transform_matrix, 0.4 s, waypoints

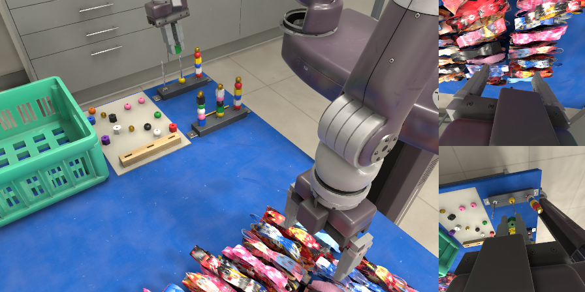R 275 -438 137, -8 10 -99, -100 -5 8, 17. L 372 178 107, 0 0 -100, 0 -100 0, 94. Base. Camera 650 329 566, -41 -61 -68, -83 56 0
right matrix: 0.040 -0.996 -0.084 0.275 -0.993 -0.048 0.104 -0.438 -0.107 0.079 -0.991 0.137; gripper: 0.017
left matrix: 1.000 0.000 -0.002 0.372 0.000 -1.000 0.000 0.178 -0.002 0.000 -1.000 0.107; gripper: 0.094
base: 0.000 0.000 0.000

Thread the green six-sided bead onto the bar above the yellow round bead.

right matrix: 0.042 -0.994 -0.101 0.265 -0.993 -0.053 0.108 -0.447 -0.113 0.096 -0.989 0.132; gripper: 0.000
left matrix: 1.000 0.000 -0.001 0.373 0.000 -1.000 0.001 0.178 -0.001 -0.001 -1.000 0.107
